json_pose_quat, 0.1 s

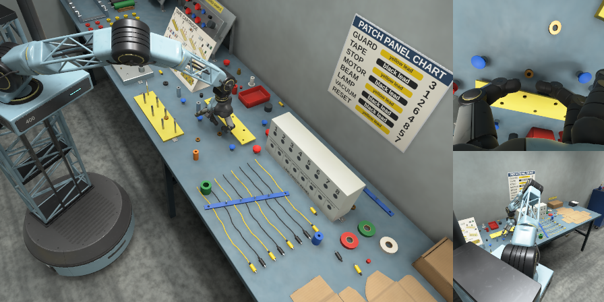R 614 548 58, 0 0 -100, -99 15 0, 26, tips 0 -26 158, 30 125 157, 0 23 160, -30 125 157. Base. Camera 1233 -432 1228, -33 56 -76, 82 56 6
{"arm": {"position": [0.614, 0.548, 0.058], "rotation": [0.000, -0.650, 0.760, 0.003], "gripper": 0.026, "thumb": [0.000, -0.026, 0.158], "index": [0.030, 0.125, 0.157], "middle": [0.000, 0.023, 0.160], "ring": [-0.030, 0.125, 0.157]}, "base": [0.000, 0.000, 0.000]}

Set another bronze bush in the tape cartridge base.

{"arm": {"position": [0.611, 0.552, 0.038], "rotation": [-0.001, -0.660, 0.751, -0.001], "gripper": 0.025, "index": [0.030, 0.125, 0.156], "ring": [-0.030, 0.125, 0.156]}}
